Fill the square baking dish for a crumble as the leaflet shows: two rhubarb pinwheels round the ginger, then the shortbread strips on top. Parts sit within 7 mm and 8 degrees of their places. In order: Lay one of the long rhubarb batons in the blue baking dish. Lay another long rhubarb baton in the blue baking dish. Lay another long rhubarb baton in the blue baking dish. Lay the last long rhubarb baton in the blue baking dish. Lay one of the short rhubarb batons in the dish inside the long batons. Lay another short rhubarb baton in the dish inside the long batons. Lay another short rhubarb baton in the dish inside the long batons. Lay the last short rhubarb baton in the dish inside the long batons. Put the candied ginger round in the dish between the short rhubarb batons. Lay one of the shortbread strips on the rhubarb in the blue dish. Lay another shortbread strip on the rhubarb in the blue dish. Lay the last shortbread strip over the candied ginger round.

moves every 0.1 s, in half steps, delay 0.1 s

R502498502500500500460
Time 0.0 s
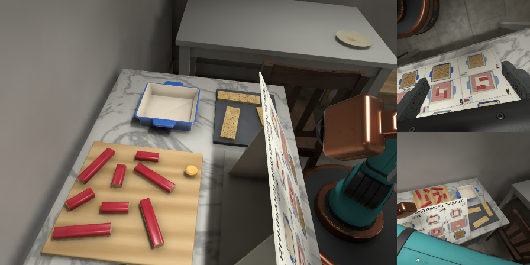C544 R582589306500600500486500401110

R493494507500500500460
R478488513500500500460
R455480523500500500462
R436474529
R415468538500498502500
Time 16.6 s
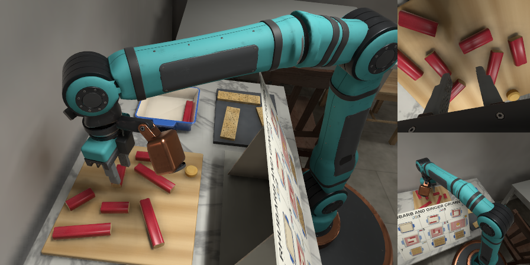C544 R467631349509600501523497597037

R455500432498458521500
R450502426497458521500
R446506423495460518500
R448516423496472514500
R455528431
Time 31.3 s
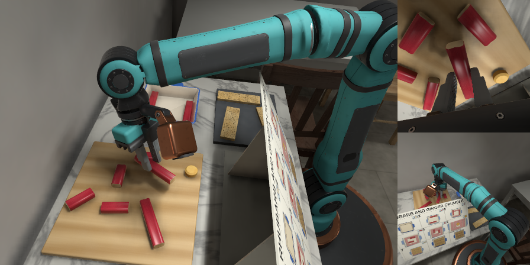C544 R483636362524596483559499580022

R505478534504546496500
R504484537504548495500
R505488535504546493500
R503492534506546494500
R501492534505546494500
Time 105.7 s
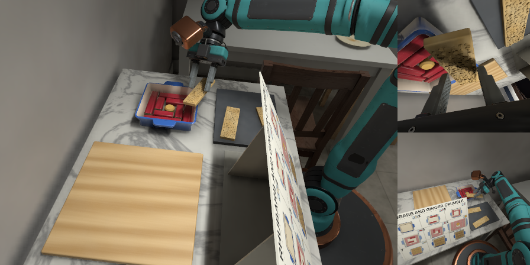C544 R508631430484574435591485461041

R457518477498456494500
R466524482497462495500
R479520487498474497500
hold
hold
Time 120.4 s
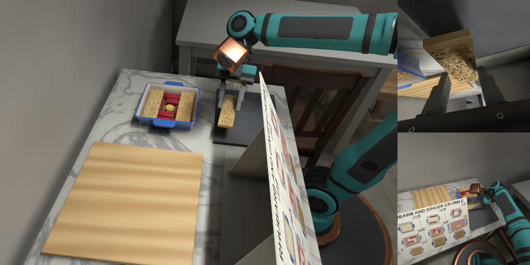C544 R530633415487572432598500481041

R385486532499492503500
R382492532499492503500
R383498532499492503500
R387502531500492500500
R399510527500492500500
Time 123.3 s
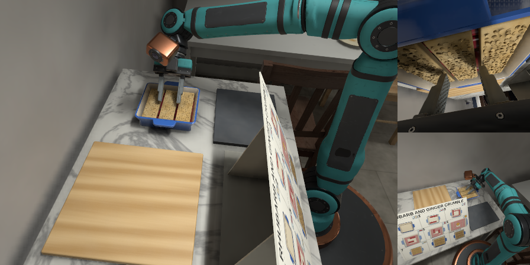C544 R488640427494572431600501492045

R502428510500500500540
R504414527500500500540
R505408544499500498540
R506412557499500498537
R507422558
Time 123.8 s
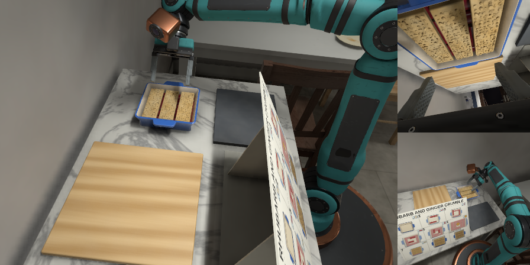C544 R488625432494572431600500492101

R507438554
R507452543
R504470527
hold
hold
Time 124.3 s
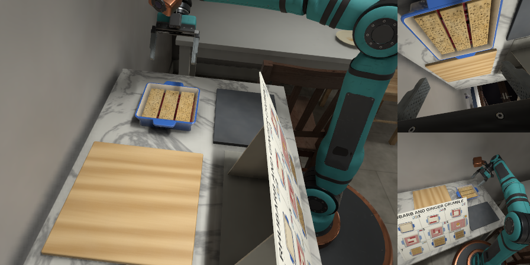C544 R489614441495572430600500492110

hold
hold
hold
hold
R503496497
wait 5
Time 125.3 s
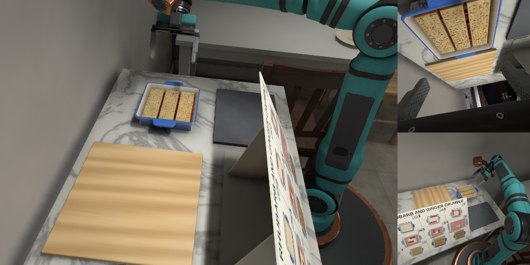C544 R489614441495572430600500492110

hold
hold
hold
hold
hold
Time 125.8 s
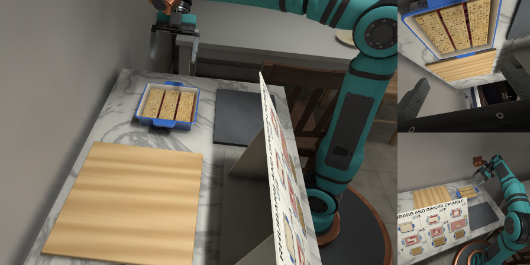C544 R489614441495572430600500492110

done
